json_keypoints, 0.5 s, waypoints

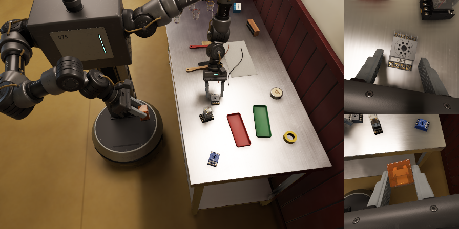R 451 219 1097, 9 64 -76, 98 6 17, 34. L 260 558 874, 60 -5 -80, -9 -100 0, 60. Camera 953 301 1866, -52 3 -85, 12 99 -4
{"right": {"points": [440.1, 141.5, 1188.6, 424.3, 217.1, 1092.7, 477.7, 220.1, 1101.7]}, "left": {"points": [188.2, 563.9, 969.2, 256.9, 518.0, 873.6, 263.9, 597.3, 873.6]}}

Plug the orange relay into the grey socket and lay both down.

{"right": {"points": [439.9, 141.3, 1188.7, 441.1, 217.9, 1095.8, 460.8, 219.0, 1099.1]}, "left": {"points": [191.2, 563.8, 962.2, 259.9, 518.1, 866.4, 266.8, 597.4, 866.7]}}
